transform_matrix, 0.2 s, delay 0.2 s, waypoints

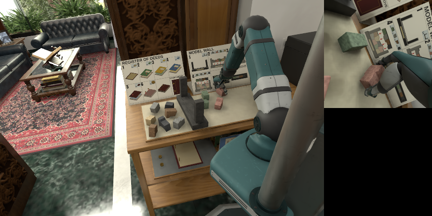R 593 -343 51, -5 -34 -94, 99 -13 0, 81, tips 15 0 125, 23 95 127, 6 97 125. Base. Camera -159 495 733, 72 -37 -59, -52 -85 -11
matrix: 0.125 0.991 -0.045 0.593 0.930 -0.133 -0.343 -0.343 -0.346 0.001 -0.938 0.051; gripper: 0.081; thumb: 0.015 0.000 0.125; index: 0.023 0.095 0.127; middle: 0.006 0.097 0.125
base: 0.000 0.000 0.000

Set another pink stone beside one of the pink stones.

matrix: 0.131 0.991 -0.042 0.593 0.932 -0.137 -0.336 -0.343 -0.338 0.004 -0.941 0.046; gripper: 0.074; thumb: 0.015 0.007 0.125; index: 0.023 0.104 0.125; middle: 0.006 0.089 0.125
